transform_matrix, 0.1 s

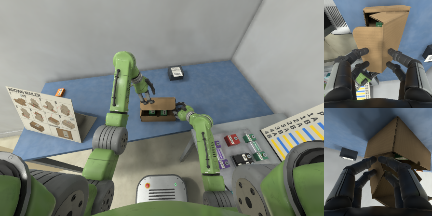R 542 -111 113, 74 36 -56, -55 81 -21, 2, tips 19 -10 145, 18 8 145, -18 8 147, -18 -11 147. L 546 49 224, 2 -33 -94, 100 -7 5, 43, tips 18 29 146, 18 -29 146, -18 -29 147, -18 29 147. Base. Head -2 56. Camera 104 -3 771, 56 -2 -83, -3 -100 0
right matrix: -0.381 -0.550 0.743 0.542 -0.464 0.809 0.361 -0.111 -0.799 -0.207 -0.564 0.113; gripper: 0.002; thumb: 0.019 -0.010 0.145; index: 0.018 0.008 0.145; middle: -0.018 0.008 0.147; ring: -0.018 -0.011 0.147
left matrix: 0.085 0.996 0.018 0.546 0.941 -0.074 -0.331 0.049 -0.328 0.045 -0.943 0.224; gripper: 0.043; thumb: 0.018 0.029 0.146; index: 0.018 -0.029 0.146; middle: -0.018 -0.029 0.147; ring: -0.018 0.029 0.147
base: 0.000 0.000 0.000
head: -0.033 0.978

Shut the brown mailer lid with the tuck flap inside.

right matrix: -0.381 -0.556 0.739 0.541 -0.469 0.805 0.364 -0.110 -0.797 -0.208 -0.567 0.111; gripper: 0.000; thumb: 0.019 0.005 0.137; index: 0.018 -0.012 0.133; middle: -0.018 -0.017 0.132; ring: -0.018 0.017 0.132
left matrix: 0.080 0.987 0.138 0.543 0.975 -0.049 -0.215 0.029 -0.206 0.151 -0.967 0.225; thumb: 0.018 0.030 0.146; index: 0.018 -0.030 0.147; middle: -0.018 -0.030 0.147
